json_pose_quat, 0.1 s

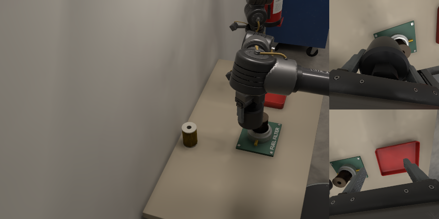R 405 -209 197, 0 0 -100, -23 -97 0, 90. L 420 60 168, 0 0 -100, -71 -70 0, 86. Camera 493 1133 1187, 16 -72 -68, -99 -12 -10
{"right": {"position": [0.405, -0.209, 0.197], "rotation": [0.002, 0.993, -0.116, -0.001], "gripper": 0.090}, "left": {"position": [0.420, 0.060, 0.168], "rotation": [0.000, 0.922, -0.388, -0.001], "gripper": 0.086}}

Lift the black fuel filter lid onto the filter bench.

{"right": {"position": [0.403, -0.189, 0.192]}, "left": {"position": [0.459, 0.098, 0.151], "rotation": [-0.001, 0.922, -0.387, 0.000], "gripper": 0.077}}
